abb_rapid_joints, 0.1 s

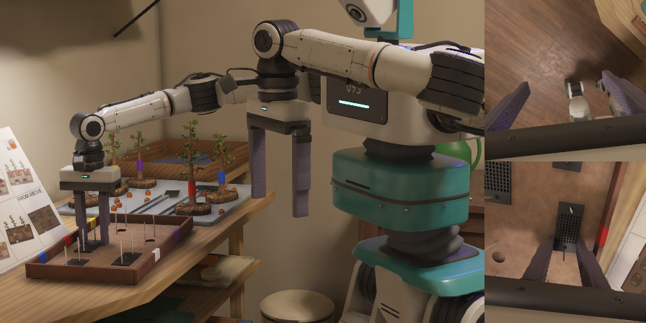R joints 80 52 -89 61 88 -81 -41, 549 -444 24, -1 0 -100, 78 -63 0, 40. L joints 106 42 -86 109 -74 99 -111, 408 166 231, 0 0 -100, 0 -100 0, 128. Torso joints 362. Base. Camera 1029 1283 559, -44 -88 -20, -89 45 -2
T_ROB_R: MoveAbsJ [79.9,51.7,-88.9,61.1,87.6,-81.4,-41.3], vmax, fine, tool0;
T_ROB_R: g_MoveTo 39.7;
T_ROB_L: MoveAbsJ [106.1,42.0,-86.4,109.2,-73.9,99.4,-111.0], vmax, fine, tool0;
T_ROB_L: g_MoveTo 128.0;
Set_torso [362.1];
Set_base [0.0,0.0,0.0];

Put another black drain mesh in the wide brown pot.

T_ROB_R: g_MoveTo 54.7;
Set_base [-0.1,0.0,0.0];
